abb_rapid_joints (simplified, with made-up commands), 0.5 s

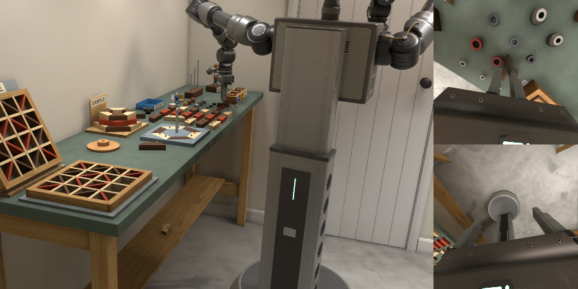R joints 134 21 -99 129 -68 36 -158, 367 -120 303, 0 0 -100, 0 -100 0, 110. L joints -39 112 8 110 -54 5 71, 372 561 49, 0 1 -100, 76 65 0, 18. Torso joints 770. Base. Camera -1613 -396 505, 85 42 -30, 46 -89 5
T_ROB_R: MoveAbsJ [134.3,20.8,-98.9,129.1,-67.6,36.3,-157.6], v10, fine, tool0;
T_ROB_R: g_MoveTo 110.0;
T_ROB_L: MoveAbsJ [-39.0,112.0,7.8,109.5,-53.7,5.4,71.0], v10, fine, tool0;
T_ROB_L: g_MoveTo 17.9;
Set_torso [770.4];
Set_base [0.0,0.0,0.0];

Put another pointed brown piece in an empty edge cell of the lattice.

T_ROB_L: MoveAbsJ [-42.0,112.0,8.6,108.9,-51.8,4.5,70.8], v30, fine, tool0;
